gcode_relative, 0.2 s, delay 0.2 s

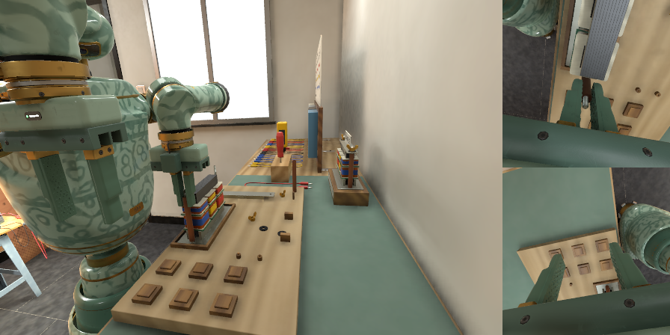R 420 -365 236, 0 0 -100, -100 -1 0, 57. L 402 -126 137, 0 -1 -100, 100 0 0, 12. Base. Camera 665 -562 348, -24 93 -29, 97 23 -7

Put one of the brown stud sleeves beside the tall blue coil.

T2 G91 G1 X-0.4 Y0.3 Z0.3 A0.0 B0.0 C0.0 S0.0
